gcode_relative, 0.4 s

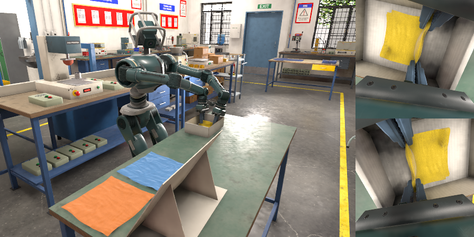R 423 106 30, 8 -15 -99, -1 -99 14, 9. L 520 101 31, -19 -15 -97, -1 99 -15, 3. Base. Camera 1126 -1348 621, -50 80 -33, 85 53 1

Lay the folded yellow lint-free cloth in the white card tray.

T1 G91 G1 X0.0 Y6.3 Z-3.3 A-1.2 B0.1 C-0.1 S5.8
T2 G91 G1 X-0.1 Y6.2 Z-3.5 A-0.6 B0.3 C0.3 S3.3
